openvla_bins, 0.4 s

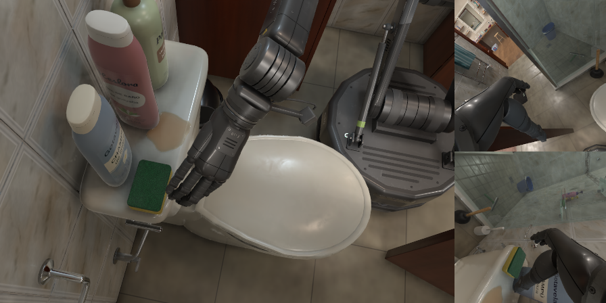R -55 28 669, -56 21 80, -19 91 -38, 96, tips 15 -12 123, 21 106 124, 4 106 125, -13 107 122, -28 104 102. L 538 38 555, -5 38 92, 19 -90 38, 96, tips 15 12 123, 21 -106 124, 4 -106 125, -13 -107 122, -28 -104 102. Camera 1044, 5 -38 -92

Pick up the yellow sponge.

100 146 145 128 128 128 255 128 128 128 128 128 128 128 128 128 128 128 128 128 128 128 128 128 128 128 128 128 255 128 128 128 128 128 128 128 128 128 128 128 128 128 128 128
